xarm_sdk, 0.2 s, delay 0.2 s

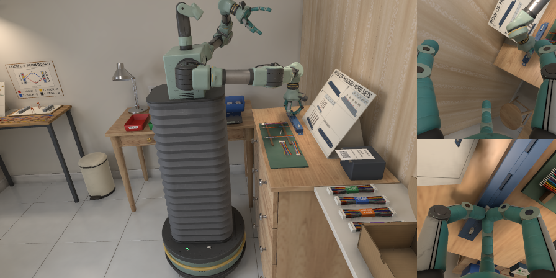R 553 56 975, 0 0 -100, -100 -1 0, 1, tips 0 -11 133, 6 5 132, -5 5 132. L 408 247 1429, 77 -40 -49, -57 -79 -25, 142, tips 0 82 147, 71 -41 147, -71 -41 147. Base. Camera 228 -1411 1588, -9 89 -45, 99 5 -9
right.set_servo_cartesian([552.5, 56.2, 975.0, 179.8, 0.1, -89.5])
right.set_gripper_position(7)
right.move_thumb(0.0, -10.6, 133.3)
right.move_index(5.7, 5.1, 132.4)
right.move_middle(-5.3, 5.1, 132.1)
left.set_servo_cartesian([408.0, 247.3, 1429.5, -153.0, -56.5, -58.8])
left.set_gripper_position(850)
left.move_thumb(0.0, 82.0, 146.6)
left.move_index(71.1, -41.1, 146.5)
left.move_middle(-71.1, -41.0, 146.5)
base.move(0.0, 0.0, 0.0)

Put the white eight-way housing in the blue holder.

right.set_servo_cartesian([551.9, 56.7, 977.1, 179.7, 0.1, -89.5])
right.set_gripper_position(52)
right.move_thumb(0.0, -15.0, 133.4)
right.move_index(10.5, 7.6, 132.7)
right.move_middle(-9.9, 7.6, 132.2)
left.set_servo_cartesian([407.2, 247.6, 1429.6, -153.0, -56.5, -58.8])
base.move(-0.1, 0.0, 0.0)
